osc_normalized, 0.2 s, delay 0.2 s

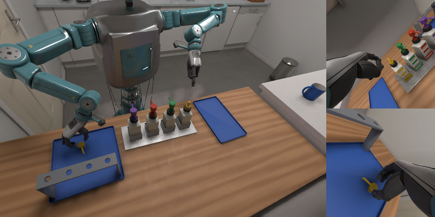R 401 -446 57, 0 0 -100, 3 -100 0, 35, tips 15 22 124, 24 72 125, 6 72 125. L 461 132 235, 23 -11 -97, -87 41 -26, 0, tips 32 -78 95, 29 -110 121, 5 -40 64. Base. Camera 869 -388 710, -50 44 -75, 57 81 10

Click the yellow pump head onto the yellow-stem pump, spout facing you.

[-0.003, 0.001, -0.004, 0.000, 0.000, 0.000, 0.27, 0.000, 0.000, 0.000, 0.000, 0.000, 0.000, 0.000, 0.000, 0.000, 0.000, 0.000, 0.000, 0.000, 0.000, 0.000, 1.00, 0.000, 0.000, 0.000, 0.000, 0.000, 0.000, 0.000, 0.000, 0.000, 0.000, 0.000, 0.000]
